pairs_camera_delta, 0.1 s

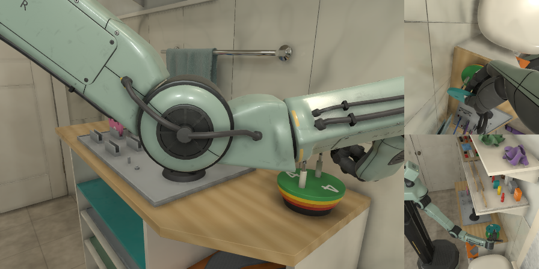R 284 12 561, -30 -22 93, 9 96 26, 5, tips 19 42 148, 32 65 149, 8 67 149, -13 51 67. Base. Camera 345, 1 -96 -29

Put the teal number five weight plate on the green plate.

position x=-1 y=+10 z=+3 rotation rx=-0.3 ry=-0.3 rz=+2.0 grip=-5 thumb thumb_x=+8 thumb_y=+36 thumb_z=-17 index index_x=-4 index_y=-16 index_z=-8 middle middle_x=-2 middle_y=-18 middle_z=-9 ring ring_x=+0 ring_y=+0 ring_z=+0 | base forward=+0 left=+0 turn_left=+0.0
